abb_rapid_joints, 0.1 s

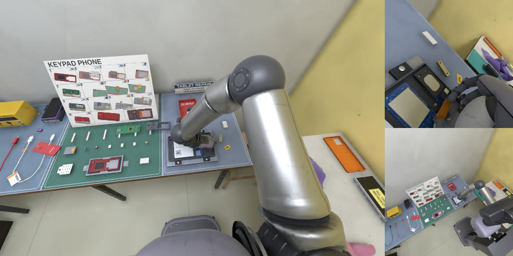R joints 119 -1 30 107 101 64 -4, 431 -95 842, 10 2 -99, 4 -100 -1, 20, tips 14 17 91, 15 60 93, 6 38 54, -9 36 48. Torso joints 779. Base. Camera 122 -8 1441, 57 -6 -82, -11 -99 0
MoveAbsJ [118.9,-0.5,29.7,107.1,101.3,64.2,-4.3], vmax, fine, tool0;
g_MoveTo 19.6;
Set_thumb [14.2,16.6,91.3];
Set_index [15.1,59.7,92.6];
Set_middle [5.7,37.9,53.5];
Set_ring [-8.7,36.2,47.6];
Set_torso [779.0];
Set_base [0.0,0.0,0.0];

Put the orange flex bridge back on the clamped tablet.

MoveAbsJ [118.8,-0.9,29.4,107.0,101.3,64.4,-3.5], vmax, fine, tool0;
g_MoveTo 4.6;
Set_thumb [15.1,30.6,86.2];
Set_index [16.8,44.9,86.2];
Set_middle [5.7,37.9,53.0];
Set_ring [-9.1,36.6,47.2];
Set_base [-0.1,0.2,0.0];
